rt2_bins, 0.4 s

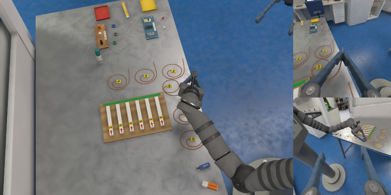R 349 -306 286, 17 89 -43, 98 -21 -6, 124. L 604 -87 72, 23 -83 -51, -97 -15 -20, 0. Camera 340 752 1326, 28 -45 -85, -91 -42 -8

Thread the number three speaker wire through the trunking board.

0 128 128 128 128 128 128 0 145 137 169 113 145 180 255
